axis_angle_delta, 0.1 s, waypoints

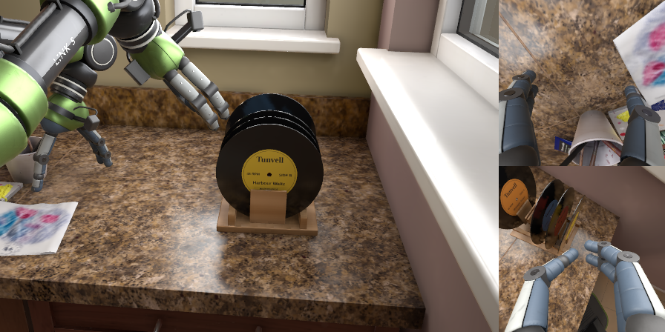R 635 -110 214, 43 -49 -76, -45 -85 29, 9, tips 0 -14 145, 12 12 146, -12 12 146. L 600 221 34, 0 0 -100, -100 0 0, 126, tips 0 75 145, 12 -74 147, -12 -74 147. Camera 129 -562 454, 72 54 -43, 61 -79 2

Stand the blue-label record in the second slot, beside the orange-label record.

right position: 4.1 2.2 1.4; rotation: 0.41 -0.32 -0.85 15.4; gripper: 1.0; thumb: 0.0 -0.1 0.0; index: 0.0 0.1 0.0; middle: 0.0 0.1 0.0
left position: 0.0 -0.1 0.0; rotation: 0.06 -1.00 0.05 0.1
